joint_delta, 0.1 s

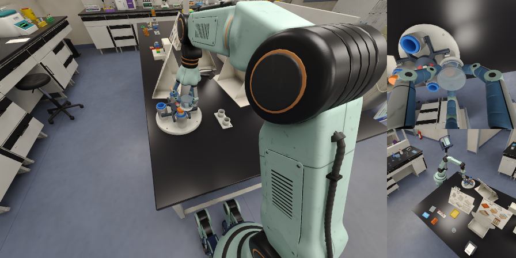R joints -6 15 74 5 79 -133, 512 78 196, 0 11 -99, -74 67 7, 46, tips 0 -30 146, 26 16 146, -28 16 146. Torso joints 128. Base. Head -17 50. Camera 61 187 553, 61 -19 -77, -30 -95 0

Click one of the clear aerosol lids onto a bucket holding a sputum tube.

R484528452505527500485t500531485i464479477m537477476 B500500500
